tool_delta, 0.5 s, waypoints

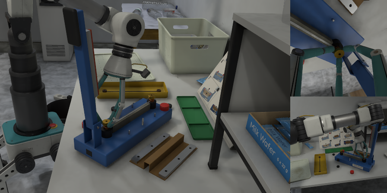R -96 483 770, -19 94 -27, -43 -33 -84, 24, tips 0 -18 199, 16 9 200, -15 10 200. Base. Camera 1282, 2 45 89, 100 -4 0

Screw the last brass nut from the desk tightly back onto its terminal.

R500501498500500357506t500497500i503502500m498501499 B500500500
